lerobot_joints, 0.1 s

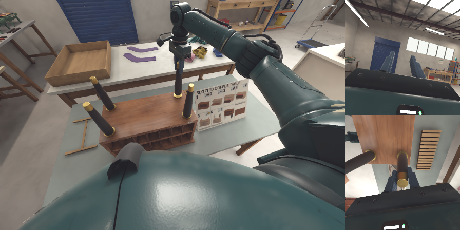R joints 85 24 -71 57 77 -102 -73, 604 -208 430, 0 -1 -100, 97 24 -1, 27. L joints 75 68 -54 128 -9 -50 85, 521 260 782, 89 -9 46, -10 -100 0, 42. Torso joints 487. Base. Head -17 52. Camera 101 -22 747, 59 -18 -79, -29 -96 0
{"right_j1.pos": 85.1, "right_j2.pos": 24.3, "right_j3.pos": -71.2, "right_j4.pos": 56.7, "right_j5.pos": 76.6, "right_j6.pos": -101.8, "right_j7.pos": -73.5, "right_grip.pos": 24, "left_j1.pos": 74.8, "left_j2.pos": 67.9, "left_j3.pos": -53.9, "left_j4.pos": 128.0, "left_j5.pos": -9.3, "left_j6.pos": -49.8, "left_j7.pos": 84.8, "left_grip.pos": 38, "t1.pos": 486.8, "forward.pos": 0.0, "left.pos": 0.0, "turn_left.pos": 0.0, "pan.pos": -17.0, "tilt.pos": 52.1}

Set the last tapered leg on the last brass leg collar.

{"right_j1.pos": 84.6, "right_j2.pos": 24.3, "right_j3.pos": -71.2, "right_j4.pos": 56.9, "right_j5.pos": 76.4, "right_j6.pos": -101.5, "right_j7.pos": -73.4, "right_grip.pos": 1, "left_j1.pos": 74.8, "left_j2.pos": 67.9, "left_j3.pos": -53.9, "left_j4.pos": 128.0, "left_j5.pos": -9.3, "left_j6.pos": -49.8, "left_j7.pos": 84.8, "left_grip.pos": 38, "t1.pos": 486.8, "forward.pos": -0.1, "left.pos": 0.1, "turn_left.pos": 0.0, "pan.pos": -17.0, "tilt.pos": 52.0}
